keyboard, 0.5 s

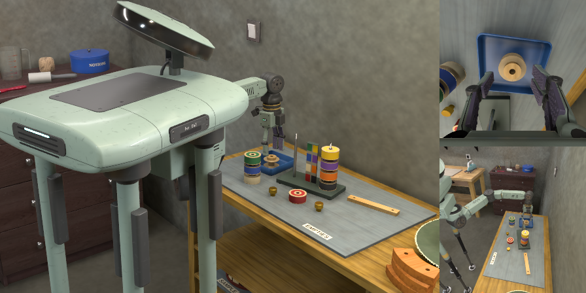R 189 785 1948, 4 100 -3, 64 -1 77, 67. Base. Camera 866, 0 37 93, 100 0 0

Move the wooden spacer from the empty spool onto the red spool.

> r3 s1 i1 j2
